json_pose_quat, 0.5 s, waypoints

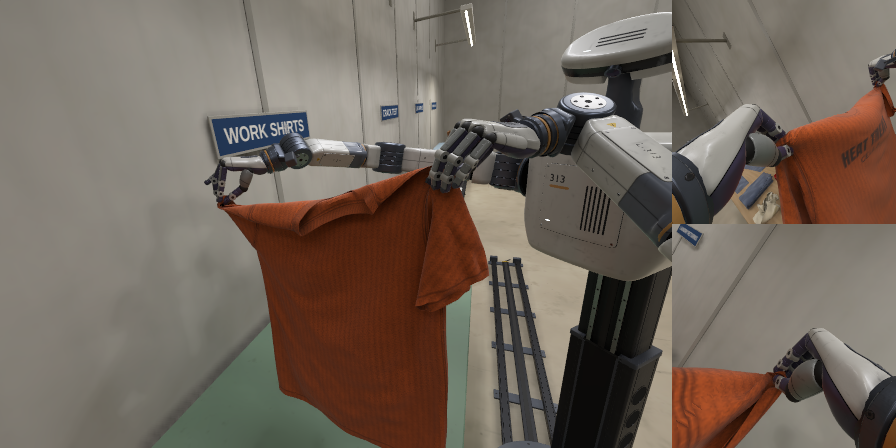R 825 -388 640, 64 -3 -76, 76 -4 65, 0, tips 15 31 123, 21 45 124, 3 43 124, -12 47 121, -28 87 110. L 499 17 684, 68 -24 -69, -71 1 -70, 0, tips 15 -41 125, 22 -51 126, 5 -50 126, -12 -47 122, -27 -49 109. Base. Camera 804 400 795, -31 -89 -33, -93 36 -11
{"right": {"position": [0.825, -0.388, 0.640], "rotation": [0.249, 0.683, 0.645, 0.237], "gripper": 0.000, "thumb": [0.015, 0.031, 0.123], "index": [0.021, 0.045, 0.124], "middle": [0.003, 0.043, 0.124], "ring": [-0.012, 0.047, 0.121], "little": [-0.028, 0.087, 0.110]}, "left": {"position": [0.499, 0.017, 0.684], "rotation": [0.187, -0.614, 0.684, -0.346], "gripper": 0.000, "thumb": [0.015, -0.041, 0.125], "index": [0.022, -0.051, 0.126], "middle": [0.005, -0.050, 0.126], "ring": [-0.012, -0.047, 0.122], "little": [-0.027, -0.049, 0.109]}, "base": [0.000, 0.000, 0.000]}

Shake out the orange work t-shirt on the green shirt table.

{"right": {"position": [0.833, -0.382, 0.637], "rotation": [0.248, 0.682, 0.647, 0.234], "thumb": [0.019, 0.058, 0.112], "index": [0.019, 0.030, 0.116], "middle": [0.005, 0.038, 0.121], "little": [-0.027, 0.089, 0.110]}, "left": {"position": [0.507, 0.023, 0.682], "rotation": [0.184, -0.616, 0.684, -0.344], "thumb": [0.019, -0.075, 0.107], "index": [0.019, -0.030, 0.116], "middle": [0.005, -0.039, 0.120], "ring": [-0.012, -0.048, 0.122], "little": [-0.027, -0.050, 0.109]}, "base": [0.000, 0.000, 0.001]}
